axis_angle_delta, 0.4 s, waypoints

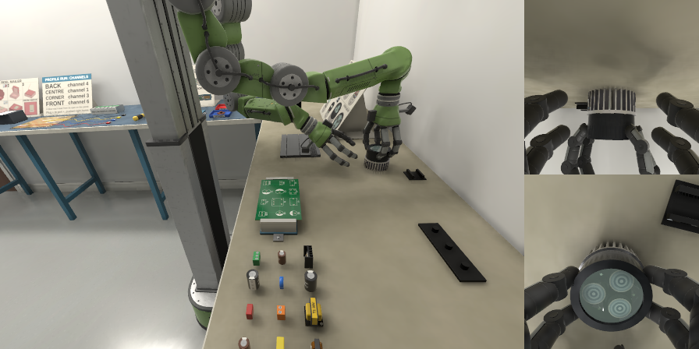R 560 -50 61, 1 1 -100, 23 -97 -1, 55, tips 19 -35 146, 18 35 146, -18 35 146, -18 -35 146. L 470 -36 47, 81 -13 -57, 16 99 0, 80, tips 18 48 147, 18 -48 146, -18 -48 146, -18 48 147. Base. Camera 273 -784 413, -12 85 -51, 99 9 -8

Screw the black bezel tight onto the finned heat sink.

right position: -0.2 -0.1 0.1; rotation: -0.12 0.20 -0.97 2.1; gripper: 4.0; thumb: -0.1 2.4 -0.7; index: 0.0 -3.5 -1.2; middle: 0.0 -3.4 -1.0; ring: 0.0 3.5 -1.1
left position: 0.0 0.0 0.0; thumb: 0.0 0.0 -0.1; index: 0.0 0.0 0.0; middle: 0.0 0.0 0.0; ring: 0.0 0.0 0.0
base: 0.0 0.0 0.0
